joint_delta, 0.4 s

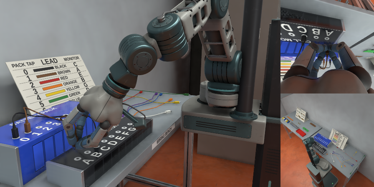R joints -108 28 35 90 38 32 -6, 279 599 107, 56 13 -82, 41 82 41, 6, tips 0 -8 157, 9 0 157, 0 17 156, -17 0 156. Torso joints 592. Base. Camera -119 1043 360, 45 -87 -23, -89 -46 -1

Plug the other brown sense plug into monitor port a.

R500500504503495499506494t500521486i469500477m500472482r529500480 B500500500
